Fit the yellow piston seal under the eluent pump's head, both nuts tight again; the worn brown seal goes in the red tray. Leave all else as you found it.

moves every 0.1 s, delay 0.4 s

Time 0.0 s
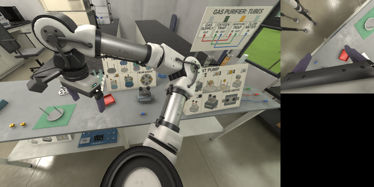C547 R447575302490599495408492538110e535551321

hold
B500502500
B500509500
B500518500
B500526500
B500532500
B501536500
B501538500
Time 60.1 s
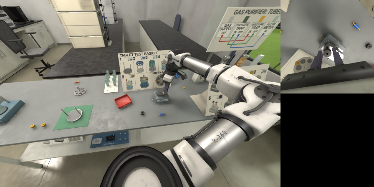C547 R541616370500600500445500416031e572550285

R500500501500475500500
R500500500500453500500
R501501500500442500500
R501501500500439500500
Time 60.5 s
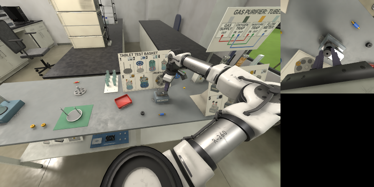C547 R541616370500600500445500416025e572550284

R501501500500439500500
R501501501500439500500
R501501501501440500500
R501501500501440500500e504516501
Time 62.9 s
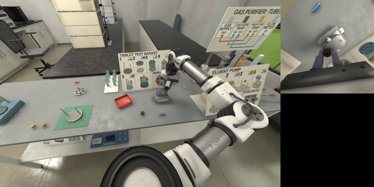C547 R541616370500600500403500523025e576571287

R501501500500501500510
R501501500500501500508
hold
hold
R500500500500504501500
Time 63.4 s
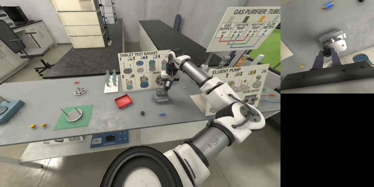C547 R541616370500600500400500500025e576573287

R500500500500524500500
R500500500500547500500
R499500500500559500500
R500500500500561500500
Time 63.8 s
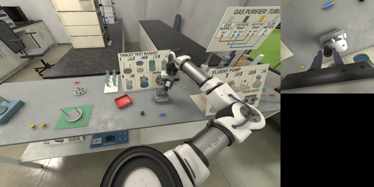C547 R541616370500600500400500501033e576573287

R500500500500560500500
R500500500500560500500
R500500500500561500500
R500500500500561500500
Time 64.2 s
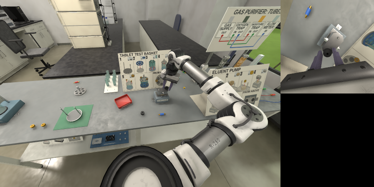C547 R541616370500600500422500563033e576572287

R500500500500561500500
R500500500500561500500
R500499500500561500500
R500499500500560500500
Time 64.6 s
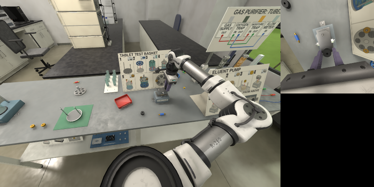C547 R541616370500600500499500600033e576569287

R500500500500560500500
R500500500500561500500
R500500500500561500500
R500500500500561500500
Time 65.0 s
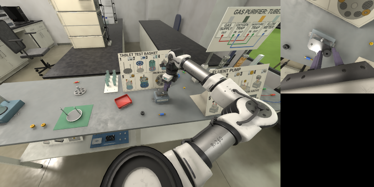C547 R541616370500600500577500564033e576566286

R500500500500561500500
R500500500500560500500e499493498
R500500500500560500500
R499500500500561500500
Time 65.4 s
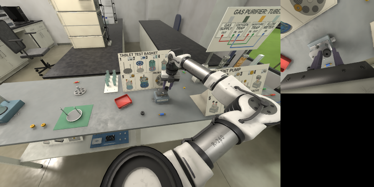C547 R542616370500600500598500482033e575561286

R499499501500561500500
R500500500500561500500
R500500500500560500500
R500500500500556500467
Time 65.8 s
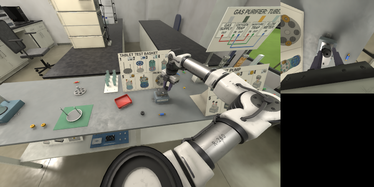C547 R541616370500600500549500413033e574558285

R500499500500536500500
R500500500500514501500
hold
R500500500500500500500
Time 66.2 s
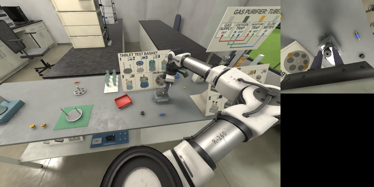C547 R541616370500600500464500407033e572552285

hold
R500500501500496500500
R500500501500476500500
R500500501500453500500
